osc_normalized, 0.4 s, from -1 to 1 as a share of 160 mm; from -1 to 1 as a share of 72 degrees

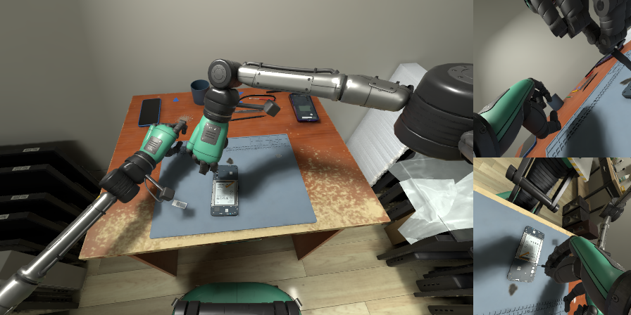R 439 60 847, 22 12 -97, -93 31 -17, 0, tips 15 36 125, 21 47 122, 4 52 123, -9 33 67, -19 34 62. L 555 162 822, 74 -24 -63, -53 37 -76, 11, tips 17 -29 106, 18 -65 108, 7 -44 74, -10 -40 66, -21 -39 60. Base. Head 0 44. Camera 148 0 1258, 60 0 -80, 0 -100 0

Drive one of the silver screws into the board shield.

[-0.003, -0.005, -0.014, 0.000, 0.000, -0.006, 1.00, 0.000, 0.000, 0.000, 0.000, 0.000, 0.000, 0.000, 0.000, 0.000, 0.000, 0.000, 0.000, 0.000, 0.000, 0.000, 0.000, 0.000, 0.000, 0.000, 0.000, 0.000, 0.77, 0.000, 0.000, 0.000, 0.000, 0.000, 0.000, 0.000, 0.000, 0.000, 0.000, 0.000, 0.000, 0.000, 0.000, 0.000, 0.000, 0.000, 0.000, 0.000, 0.000]
